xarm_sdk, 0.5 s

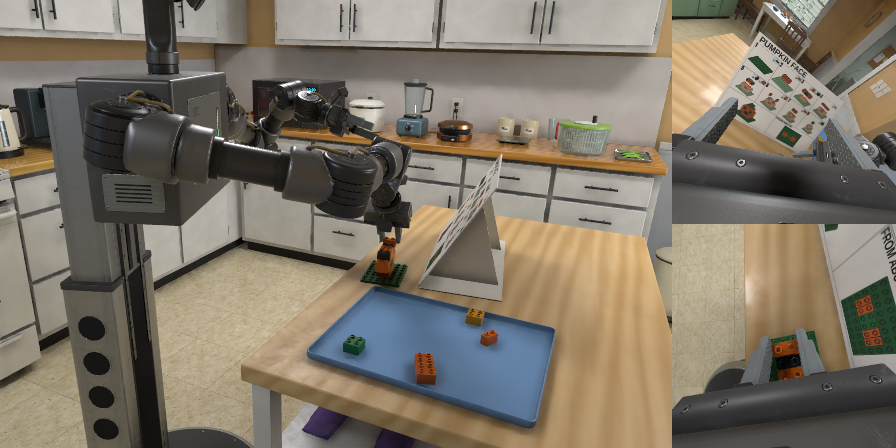R 542 169 86, 13 54 -83, 97 -23 0, 31. L 485 394 319, 92 -28 -28, -15 -90 40, 110. Camera 477 -1080 537, -6 95 -32, 100 7 2
right.set_servo_cartesian([542.5, 169.1, 86.1, 179.8, -33.7, 77.1])
right.set_gripper_position(237)
left.set_servo_cartesian([484.6, 393.7, 318.5, 124.8, -60.8, 42.1])
left.set_gripper_position(850)

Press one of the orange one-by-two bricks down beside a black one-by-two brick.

right.set_servo_cartesian([541.5, 167.6, 80.6, 179.7, -33.7, 77.1])
right.set_gripper_position(1)
left.set_servo_cartesian([484.5, 393.9, 318.5, 124.7, -60.9, 42.2])
